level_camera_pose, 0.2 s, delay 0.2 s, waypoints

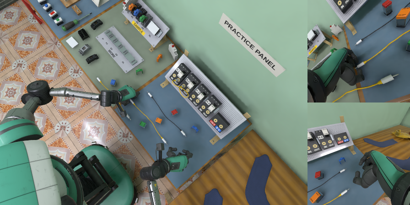R 113 1005 101, 12 82 56, 98 -1 -19, 11, tips 18 28 106, 18 66 108, 7 44 74, -10 40 66, -22 39 60. L -124 1130 374, 1 100 0, -78 1 -63, 11, tips 17 -28 106, 18 -65 107, 7 -44 74, -10 -40 66, -21 -39 59. Base. Camera 1125, 0 95 30, 100 0 0
R528751275512582556598499481011t500500500i500500500m500500500r500500500l500500500 L469783343501600500422501437011t500500500i500500500m500500500r500500500l500500500 B500500500

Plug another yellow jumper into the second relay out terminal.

R528751275512582556598499481012r500500499 L469784344501600500422500437003t500495500i500506501m500501500
